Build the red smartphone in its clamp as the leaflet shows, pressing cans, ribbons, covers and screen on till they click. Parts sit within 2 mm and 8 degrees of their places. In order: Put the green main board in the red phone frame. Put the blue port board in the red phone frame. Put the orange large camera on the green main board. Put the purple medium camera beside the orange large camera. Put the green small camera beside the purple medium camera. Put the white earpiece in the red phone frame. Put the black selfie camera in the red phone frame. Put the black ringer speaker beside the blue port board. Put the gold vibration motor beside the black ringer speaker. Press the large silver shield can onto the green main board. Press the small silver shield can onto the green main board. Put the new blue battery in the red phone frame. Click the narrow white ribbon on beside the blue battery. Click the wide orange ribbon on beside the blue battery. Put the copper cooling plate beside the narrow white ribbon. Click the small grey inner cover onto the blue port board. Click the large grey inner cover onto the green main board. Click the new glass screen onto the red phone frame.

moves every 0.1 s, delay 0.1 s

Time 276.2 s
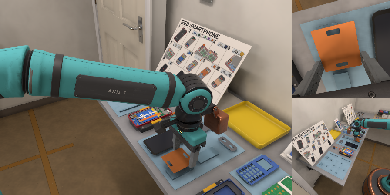C534 R524641378501600500450500587069

R476494561
R475497564502500498500
R475498565
R475499565502499498500
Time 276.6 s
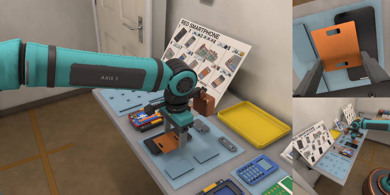C534 R518639393503600501450501587069

R475500565
R475501565
R475503563501500498500
R477505559
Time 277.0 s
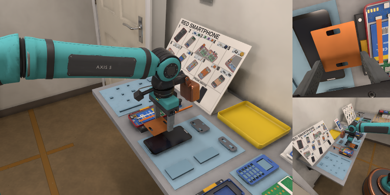C534 R509639415505600502450501586069

R480505550502500498500
R485505538
R490503524
hold
